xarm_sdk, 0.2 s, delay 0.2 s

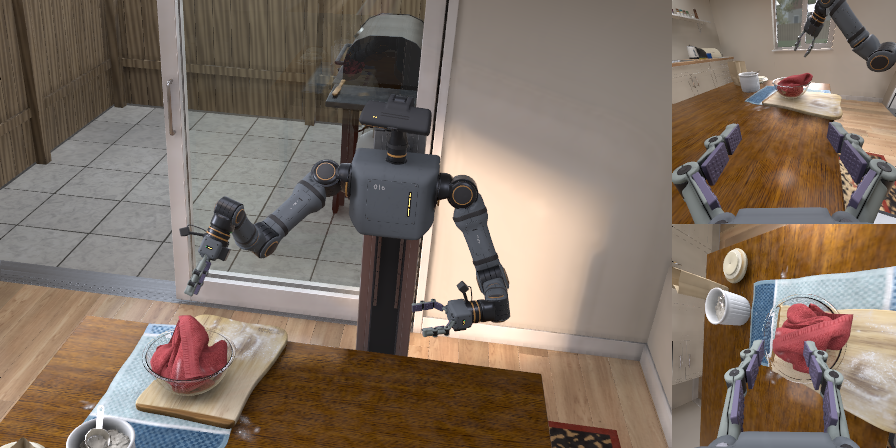R 631 -484 289, 48 -31 -82, -87 -8 -48, 53. L 542 118 216, 30 -95 -10, -95 -31 0, 106. Camera 2259 110 1376, -88 -12 -46, -15 99 4
right.set_servo_cartesian([630.8, -483.9, 289.3, -149.3, -18.3, -95.0])
right.set_gripper_position(428)
left.set_servo_cartesian([542.5, 118.0, 216.2, 179.6, -84.0, -71.8])
left.set_gripper_position(850)

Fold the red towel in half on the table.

right.set_servo_cartesian([610.1, -488.5, 270.5, -146.3, -18.0, -100.4])
right.set_gripper_position(477)
left.set_servo_cartesian([542.5, 117.7, 216.3, 179.7, -84.0, -71.9])
